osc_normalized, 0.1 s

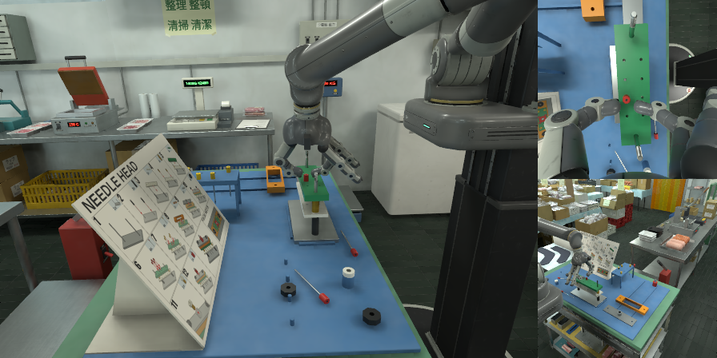R 452 77 155, -4 -31 -95, -100 9 1, 20, tips 0 -23 157, 30 124 157, 0 20 160, -30 123 159. Base. Camera 541 902 458, 1 -94 -35, -100 0 -3

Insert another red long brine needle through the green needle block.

[-0.015, 0.032, 0.062, 0.019, 0.002, -0.112, 0.74, 0.000, 0.000, 0.000, 0.000, 0.000, 0.000, 0.000, 0.000, 0.000, 0.000, 0.000, 0.000, 0.000, 0.000, 0.000]
